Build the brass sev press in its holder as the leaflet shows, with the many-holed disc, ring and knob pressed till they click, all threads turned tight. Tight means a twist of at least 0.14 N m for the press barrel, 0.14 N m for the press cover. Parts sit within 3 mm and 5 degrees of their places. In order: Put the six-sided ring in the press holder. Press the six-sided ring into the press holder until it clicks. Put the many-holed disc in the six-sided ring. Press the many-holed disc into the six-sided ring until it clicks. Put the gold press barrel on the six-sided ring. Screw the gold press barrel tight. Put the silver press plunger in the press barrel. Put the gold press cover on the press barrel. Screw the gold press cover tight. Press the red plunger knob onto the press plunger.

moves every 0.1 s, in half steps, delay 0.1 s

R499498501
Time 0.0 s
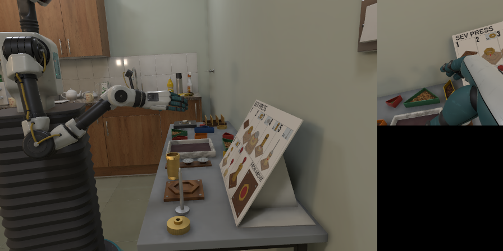C512 R481530506542550576591476466096t515488623i521606624m504606625r487607622l472604602e369552464

hold
Ri501500500r500489501l500498501
R500496503i502500500m501500500r500458494l502476507
Rm502500500r502436467l506446496
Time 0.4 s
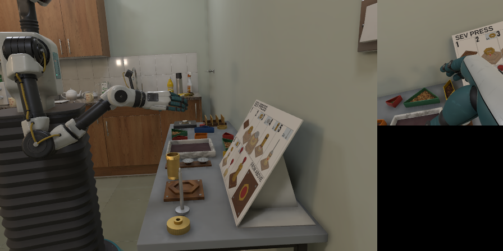C512 R481530506542550576591476466096t515488623i522605624m504606625r487600622l472603603e369551464

Rm502500500r503449447l507439468
Ri501500500r502476456l504462454
Rl502488463
Rl500500483
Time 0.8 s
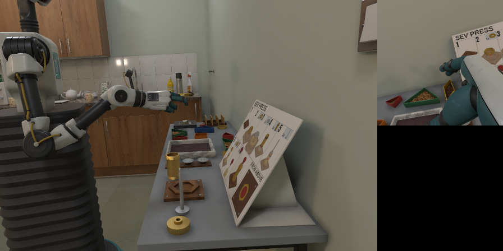C512 R481530506542550576591476466096t515488623i523605624m506606625r490540574l478538577e369552464

Rt500501500i500499500m500499500r500501495l501500494
R503494489492504500500t500512501i500485501m500488500
R508490469477508500500
R516490446462514499500t500512501i500493500m500488500
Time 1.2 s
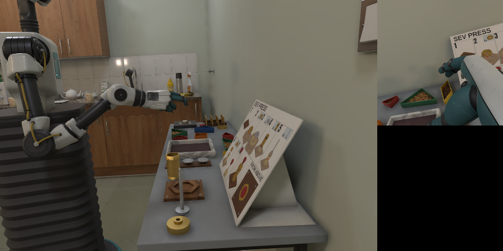C512 R482529504543554572590474465089t515494624i524596626m506600625r490540567l479539559e370551464

R523494427452518498500t500505500i500497500m500495500
R527502417443522498500i500499500m500499500
R528510416441522498500t500508500i500494500m500497500r500500499l500500499
R527522420441522498500t500502500i500499500m500499500r500499500l500501500
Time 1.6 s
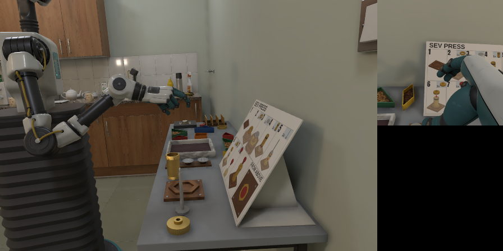C512 R486530488551572546586462465075t515502624i524591625m506592625r490540566l479539559e375548458

R526536425441524498500m500498500r500499500l500500501
R519546446449520498500t500497500r500500501l500500501
R512552470459516496500
R505540489472510498500r500501500
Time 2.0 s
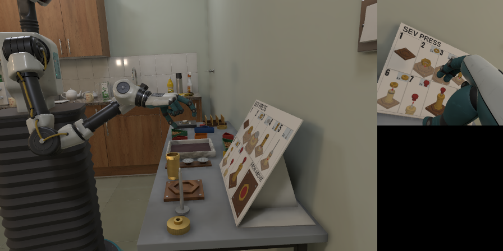C512 R493539470556583502580446472071t515504624i524590625m506591625r490540567l479539560e376549461

hold
R499500501497502500500
hold
hold
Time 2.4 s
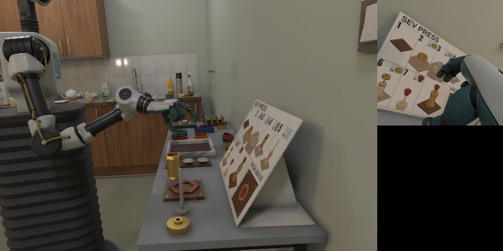C512 R493543469557582492578443474072t515503624i524590625m506590625r490540566l478539560e375551466

B502502502
B506506506
B511513513
R502498507 B517520520
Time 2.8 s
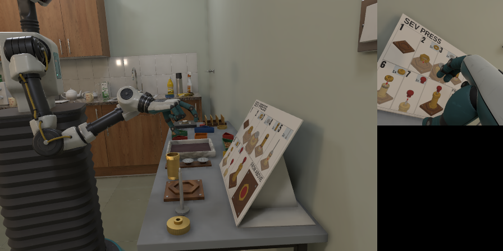C512 R494543472557582493579443475072t515503624i524590625m506590625r490540566l478539560e376551468

B522526525
B526531530
B531536536
B535542541
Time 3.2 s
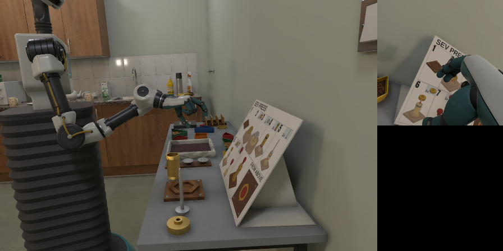C512 R505543500557582498580444482072t515503624i524590625m506590625r490540566l478539560e387551484

B537546545
B540549548
B543552550
B543552551
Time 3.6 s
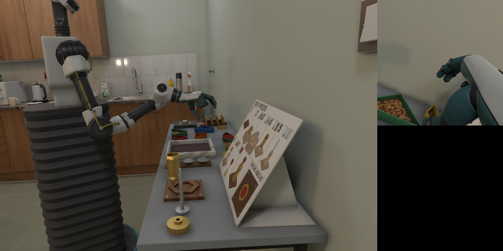C512 R519543548557582506582444493072t515503624i524590625m506590625r490540566l478539560e402551514

B544554553
B544554552
B543553551
B541551549
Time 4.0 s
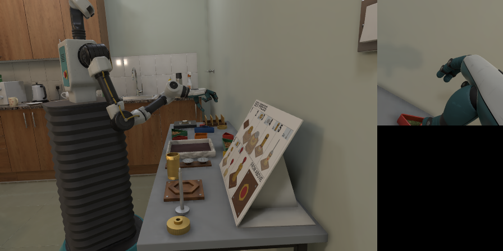C512 R525543604555582515582444506072t515503624i524590625m506590625r490540566l478539560e416551551

B539548547
B536544543
B533539539
B529535534
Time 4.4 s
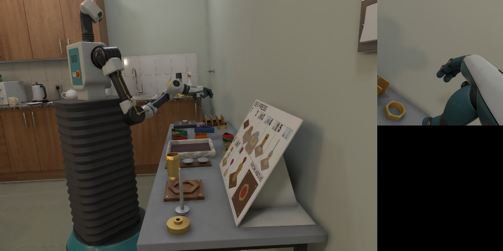C512 R523543654552582522581444518072t515503624i524590625m506590625r490540566l479539560e423551587

B525530529
B520524524
B515517517
B510511511
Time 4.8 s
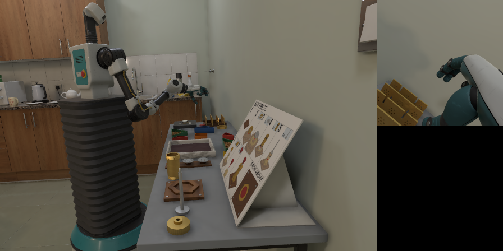C512 R519543683550582527579444525072t515503624i524590625m506590625r490540566l479539560e425551610

B504504505
hold
hold
hold
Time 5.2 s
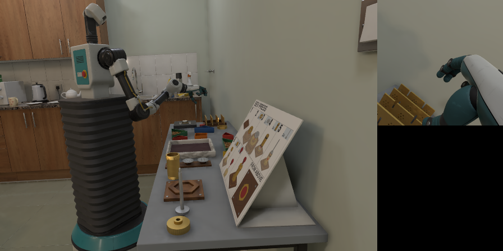C512 R518543687550582528579444526072t515503624i524590625m506590625r490540566l479539560e425551615

hold
hold
hold
hold
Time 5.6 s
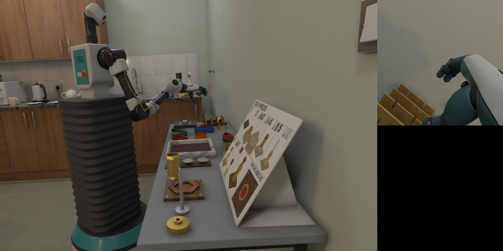C512 R518543688550582528578444526072t515503624i524590625m506590625r490540566l479539560e425551615

hold
R520494486496500507500
R542492471492498514500
R564500456489496520500
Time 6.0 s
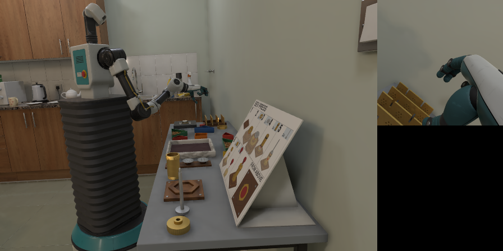C512 R521543686547584526580447527072t515503624i524590625m506590625r490540566l479539560e427550614

R580512446486496526500
R582526443484496529500
R577536446484496529500
R568552452484498529500
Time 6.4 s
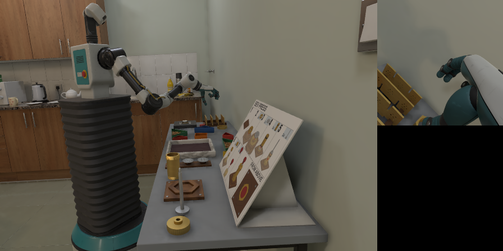C512 R538548674528594517588467534072t515503624i524590625m506590625r490540566l479539560e446538604

R560566461483498526500
R549582469483496526500
R535588478483496526500
R517578491485496521500
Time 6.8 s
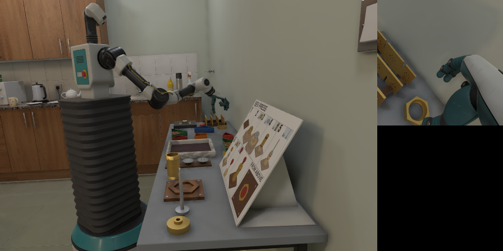C512 R549562666510599508591488539072t515503624i524590625m506590625r490540566l479539560e455532609

R506560497489498514500
R499532501493500507500
hold
hold
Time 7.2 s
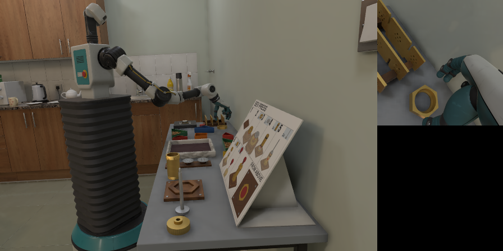C512 R551576664497600499591503541072t515503624i524590625m506590625r490540566l479539560e457530619

hold
hold
hold
R497494500
R496492499
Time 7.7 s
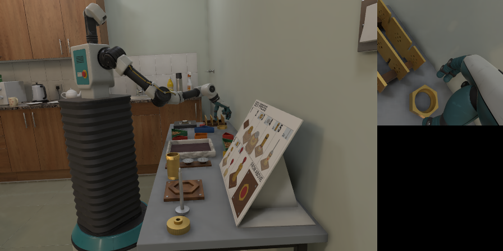C512 R551576664498600499591503541072t515503624i524590625m506590625r490540566l479539560e457530620

hold
hold
hold
R496524499501498499500
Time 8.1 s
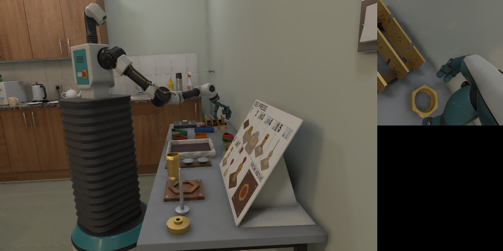C512 R551575664498600499591502541072t515503624i524590625m506590625r490540566l479539560e457530619

R496552496
R496558496
R497542500
R496522501
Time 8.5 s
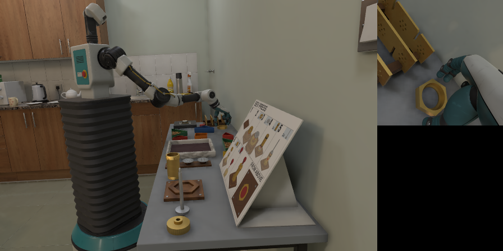C512 R551586663498600500591502541072t515503624i524590625m506590625r490540566l479539560e456532621

hold
hold
hold
Rt500506500i500494500m500494500
Rt500512500i500488500m500488500
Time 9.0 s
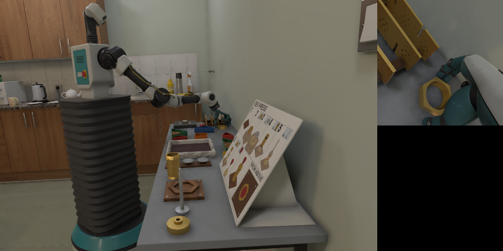C512 R551588663498600500591502541072t515503624i524590625m506590625r490540566l479539560e456532622

Rt500512500i500488500m500488500
Rt500511500i500497500m500488500
Rt500501500i500499500m500499500
Rt501508500i500496500m500497499r500500498l500500498
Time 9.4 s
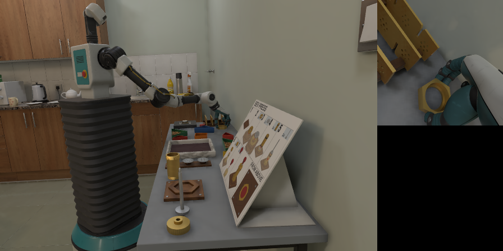C512 R551588663498600500591502541054t515512625i524581626m506580626r490540566l479539560e456532622

Rt501515498i499492499m500494498r500500497l501500497
Rt501517498i499492499m500492498
R497490500t501518497i499490499m500490498r500500497l501501497
R497468500t501518497r500500497
R499438499l501500498
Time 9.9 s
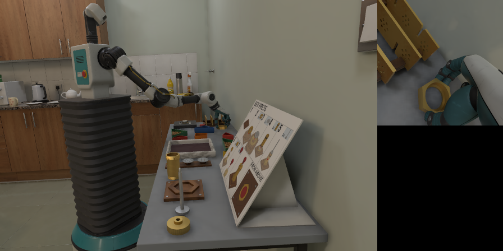C512 R550588663498600500591502541052t515513625i523580625m506580625r490540563l479539557e456532622

R497410500500498500500r500500497l500500498
R490398504500494500500
R465412527500478500500r500501497l500500498
R436438552500460500500
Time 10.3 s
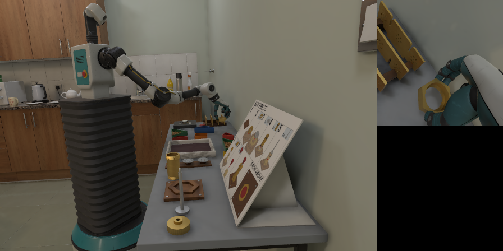C512 R550572664499600500590502543052t515513624i524580626m506580625r490540560l479540554e457530617

R422462566500452500500r500501498l500501498
R416476572499450501500
R414484572499452501500r500501498
R412488574501452501500
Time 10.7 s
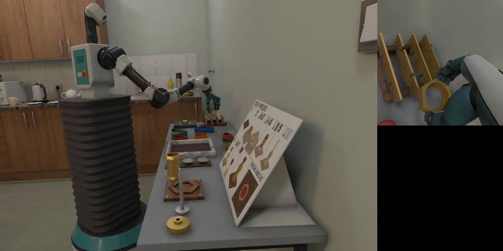C512 R535562677499600498572502570052t515513624i524580626m506580625r490541557l478541552e455532616

R414490572501450501500
R411492575501450501500r499501499l500501499
R414496572500452500500
R419502566499454501500
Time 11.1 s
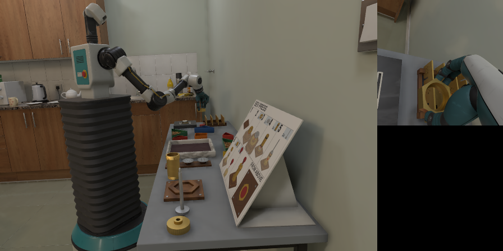C512 R519561690500600498546502589052t515513624i524580626m506580625r490542556l478541551e450537623

R441516549500468500500
R465528527501482501500
R485520510
R496504501500498500500
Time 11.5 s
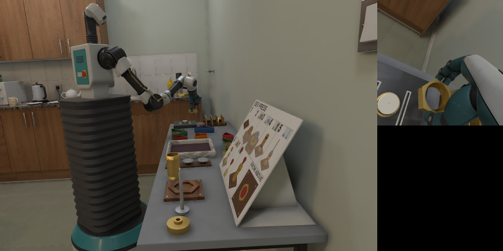C512 R504565703500600498518502598052t515513624i524580626m506580625r490543556l478542551e444540632

R499496499
hold
hold
hold
B500499499
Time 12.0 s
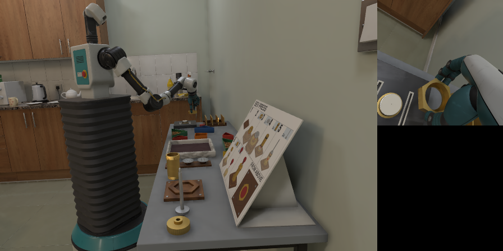C512 R503566704500600498517502599052t515513624i524580626m506580625r490543556l478542551e443540632

B498497497
B496494493
B494490489
B493487486
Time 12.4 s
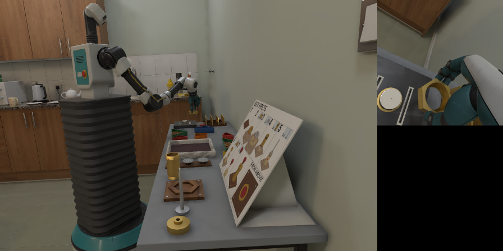C512 R505566700500600498518502598052t515513624i524580626m506580625r490543556l478542551e444540630

B491484483
R497496500 B489481479
B487478476
B485475473
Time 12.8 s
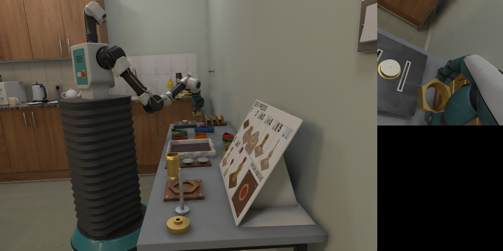C512 R511566683500600498524502597052t515513624i524580626m506580625r490543556l478542551e446540618

B484472471
B483470468
B481468465
B480467463
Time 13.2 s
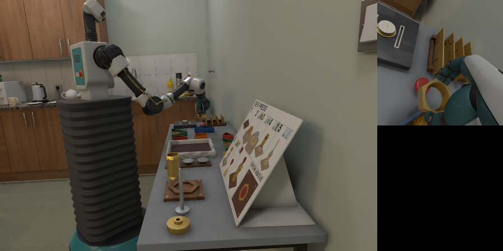C512 R518566659499600498532502595052t515513624i524580626m506580625r490543556l478542551e448540597

B478464460
B477462459
B477462458
B476460457
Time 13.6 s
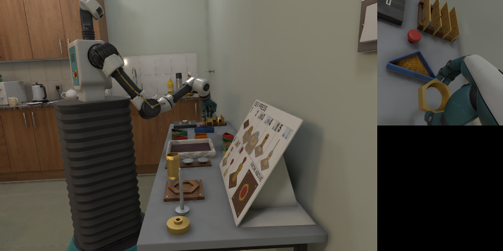C512 R524566618499600498544502590052t515513624i524580626m506580625r490543556l478542551e447541570

B475459455
B475459455
B475459455
B474458454
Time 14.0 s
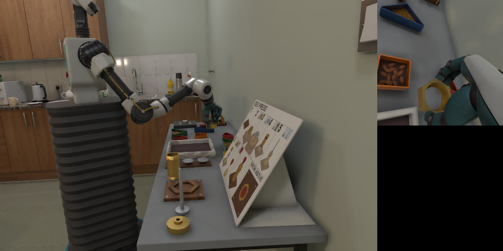C512 R526566581499600498555502584052t515513624i524580626m506580625r490543556l478542551e442541539

B475459455
B475459456
B476460456
B477461457
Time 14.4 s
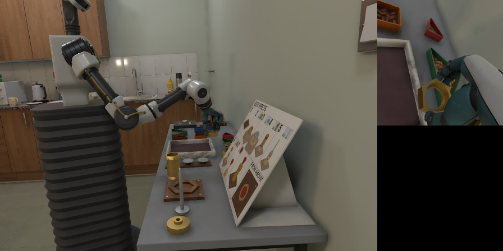C512 R521566533498600498567502574052t515513624i524580626m506580625r490543556l478542551e433541508

B477463459
B478463460
B479465462
B480467464
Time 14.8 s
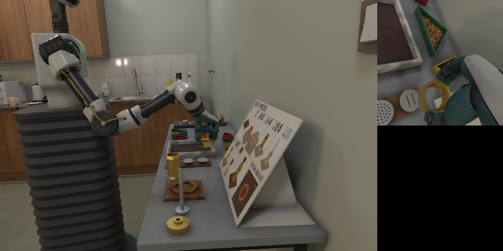C512 R511566495498600499576502565052t515513624i524580626m506580625r490543556l478542551e421541482

B482470467
B483471469
B485474472
B486477474
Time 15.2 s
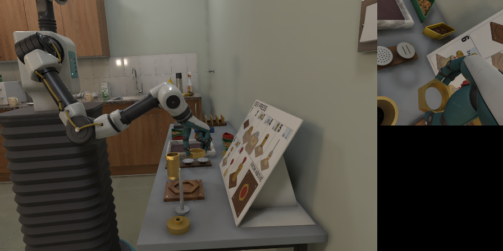C512 R500566466498600499582502557052t515513624i524580626m506580625r490543556l478542551e409541461

B488480478
B490482481
B492486485
B494489488
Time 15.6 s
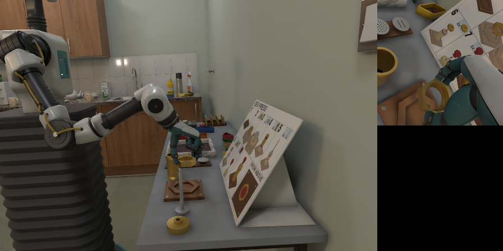C512 R493566450498600499585502552052t515513624i524580626m506580625r490543556l478542551e400541448

B496493492
B498496495
hold
hold
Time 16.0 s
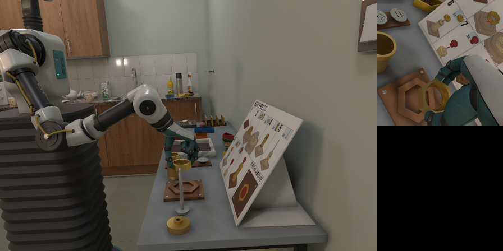C512 R489566442498600499587502550052t515513624i524580626m506580625r490543556l478542551e396541444

R502510507
R504526510
R503540508
R502544507500498500500
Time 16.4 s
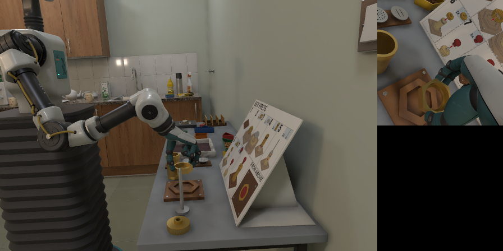C512 R490571444498600499587502550052t515513624i524580626m506580625r490543556l478542551e396541445

R499542504
R499534504
R500516503499500499500
R499502501
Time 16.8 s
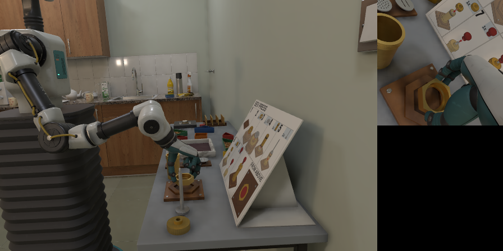C512 R490580444498600499586503550052t515513624i524580626m506580626r490543556l478542551e395542447

hold
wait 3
R497494500
hold
hold
